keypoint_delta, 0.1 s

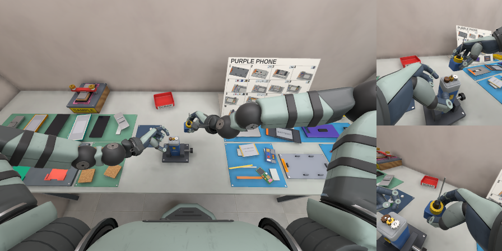R 6 481 330, -58 82 -1, 0 1 100, 29, tips 13 18 105, 20 59 105, 5 60 105, -8 36 47. L -77 498 271, 83 56 -1, -2 1 -100, 26, tips 13 -13 91, 13 -65 92, 5 -38 54, -8 -35 48. Base. Head 0 55. Camera 621, 0 82 57, 100 0 0

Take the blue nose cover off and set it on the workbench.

R529540527499500516499499485t501519495i499491498m500491497r500500500 L511481503475529491479528501t500503500i500497499m500500504r500501505 B500500500 E501500
